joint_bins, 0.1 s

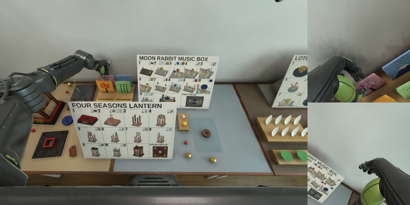R joints 117 49 -74 83 82 -98 32, 530 -290 571, -1 0 -100, 100 0 -1, 96, tips 15 -12 123, 21 106 124, 4 106 125, -13 107 122, -28 104 102. L joints 73 30 -90 44 73 -38 21, 694 294 111, -1 0 -100, -100 2 1, 20, tips 14 -29 125, 24 -64 125, 6 -64 125, -10 -40 66, -21 -39 60. Torso joints 473. Base. Head 0 55. Camera 97 0 681, 57 0 -82, 0 -100 0

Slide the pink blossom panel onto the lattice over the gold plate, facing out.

128 128 128 128 128 128 128 255 128 128 128 128 128 128 128 128 128 128 128 128 128 128 128 128 128 128 128 128 128 128 47 128 126 128 128 130 128 128 130 128 128 128 128 128 128 128 128 128 128 128 128 128
